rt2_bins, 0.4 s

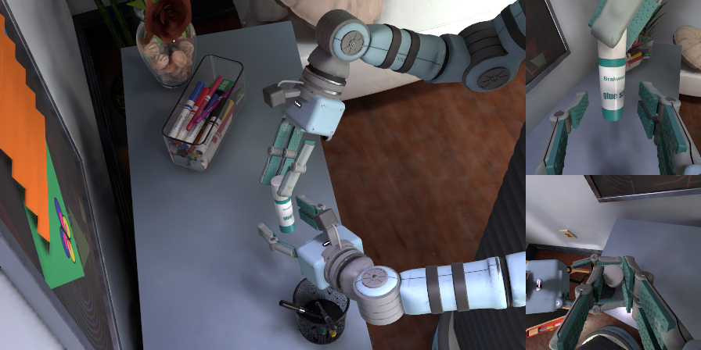R 559 -108 935, 49 48 -73, 35 -87 -33, 23. L 559 -81 856, 42 -81 -40, -91 -41 -11, 64. Camera 619 504 1894, -3 -55 -84, -99 16 -7

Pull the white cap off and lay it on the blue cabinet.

0 128 128 128 128 128 128 255 128 128 128 128 127 128 202
